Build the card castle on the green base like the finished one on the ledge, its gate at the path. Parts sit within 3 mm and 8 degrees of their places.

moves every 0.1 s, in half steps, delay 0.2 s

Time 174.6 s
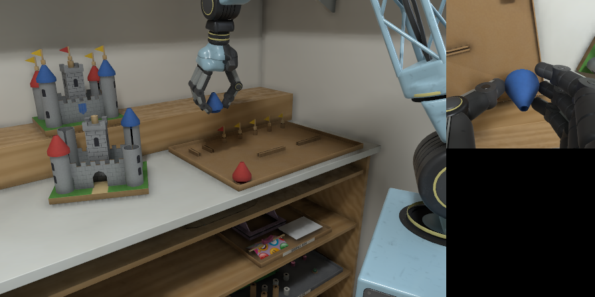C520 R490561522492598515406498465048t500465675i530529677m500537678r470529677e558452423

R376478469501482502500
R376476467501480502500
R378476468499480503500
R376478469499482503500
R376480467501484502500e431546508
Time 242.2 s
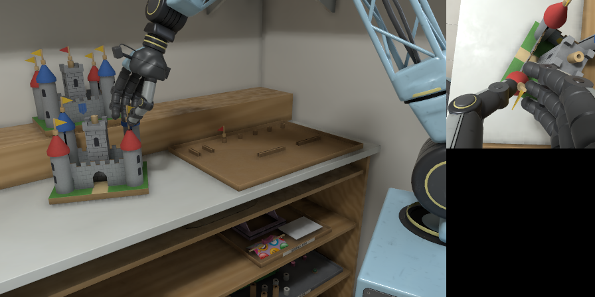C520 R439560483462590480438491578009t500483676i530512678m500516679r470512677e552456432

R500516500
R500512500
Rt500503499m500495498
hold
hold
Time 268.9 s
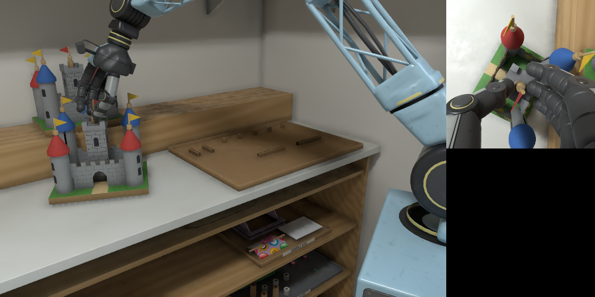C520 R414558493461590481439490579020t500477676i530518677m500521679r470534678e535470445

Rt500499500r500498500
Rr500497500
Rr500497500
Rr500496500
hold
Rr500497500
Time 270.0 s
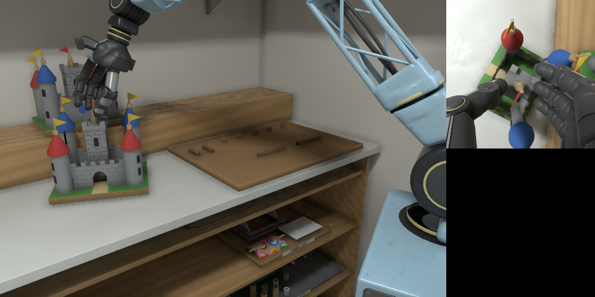C520 R414552493461590481439490579044t500465676i530533678m500533678r470537678e536470444

R497426484t500488500i500511500m500512500r500512500
R488422462503498491500t500487500i500511500m500512500r500512500
R477422430510496480500t500487500i500512500m500511500r500512500
R464436402517496467500t500487500i500512500m500511500r500512500
R457454386521498462500t500488500i500512500m500511500r500511500
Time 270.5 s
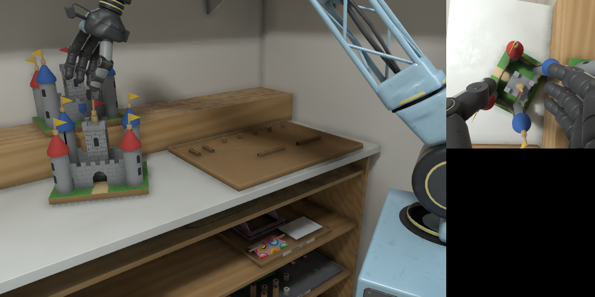C520 R413535488465592482438492578076t500450676i530548678m500549678r470552678e536468441

R455480388521498462500t500488500i500511500m500512500r500511500
R454512397519498467500t500488500i500511500m500512500r500511500
R462536422515500474500t500487500i500511500m500512500r500512500
R476548453509500482500t500486500i500512500m500511499r500512500
R491538478503500491500t500488500i500512500m500511499r500511499
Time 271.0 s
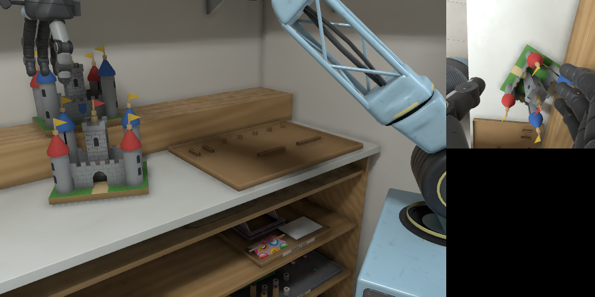C520 R402530460496600499436498577115t500431676i530568678m500568679r470572678e513482425

Rt500488500i500511500m500511500r500511500
Rt500487500i500511500m500510500r500511500
Rt500491501i500507501m500511500
Rt500496501i500507500
Rt500496500r500501500
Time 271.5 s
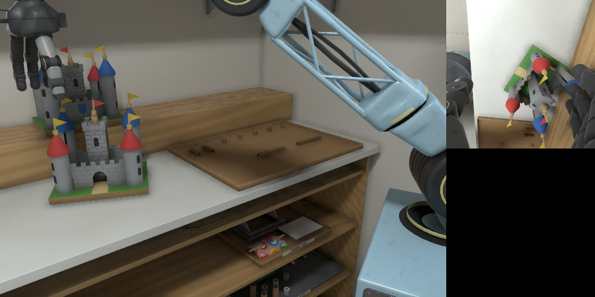C520 R401535457500600500436500577151t500412676i530586678m500586678r470590678e510485423

R500500500m500501500
Rt500497499i500501500
hold
hold
hold
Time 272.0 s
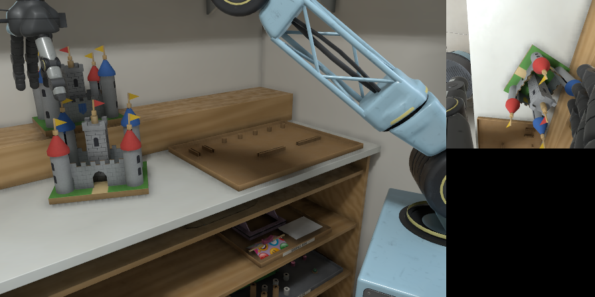C520 R401535457500600500436500577152t500408676i530591678m500590678r470591678e510485423

hold
hold
hold
hold
hold
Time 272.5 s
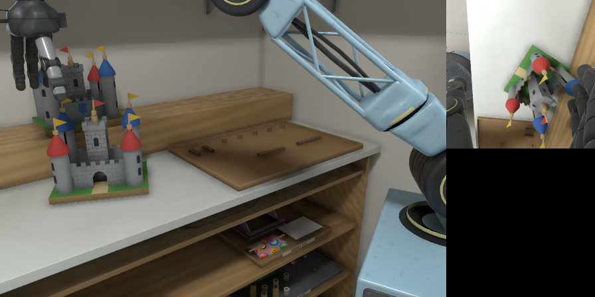C520 R401535457500600500436500577152t500408676i530591678m500590678r470591678e510485423

done
